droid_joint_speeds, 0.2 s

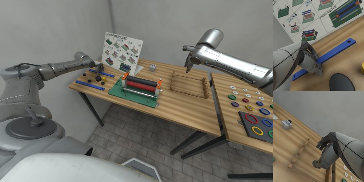R joints 78 43 -65 96 53 -80 70, 758 -97 183, 0 0 -100, 100 0 0, 50, tips 13 18 134, 25 84 135, 6 84 135, -11 84 131. L joints 42 76 -54 79 76 -38 16, 694 600 2, 1 0 -100, -100 1 -1, 6, tips 17 -35 121, 19 -68 122, 7 -47 72, -11 -44 63. Torso joints 695. Base. Camera 130 30 543, 64 24 -73, 35 -94 0

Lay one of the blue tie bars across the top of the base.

[-0.01, 0.02, 0.01, 0.02, 0.00, 0.00, 0.01, 0.52, 0.000, 0.000, 0.000, 0.000, 0.000, 0.000, 0.000, 0.000, 0.000, 0.000, 0.000, 0.000, 0.09, 0.17, 0.07, 0.21, 0.04, -0.18, 0.09, 1.00, 0.000, 0.000, 0.000, 0.000, 0.000, 0.000, 0.000, 0.000, -0.010, 0.000, -0.002, -0.009, 0.001, 0.000, 0.000, 0.00]
